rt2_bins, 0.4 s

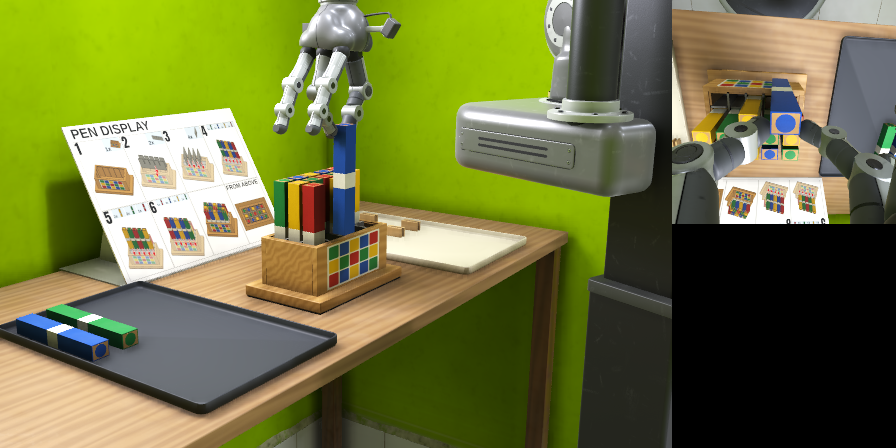R 389 189 291, -7 3 -100, -36 93 5, 24, tips 0 -24 176, 30 106 171, 0 23 178, -30 106 171. Base. Camera -644 863 433, 82 -53 -24, -54 -84 0

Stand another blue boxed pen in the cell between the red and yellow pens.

0 154 128 127 128 128 128 240 128 128 128 128 128 128 128 128 128 128 128 128 128 128 128
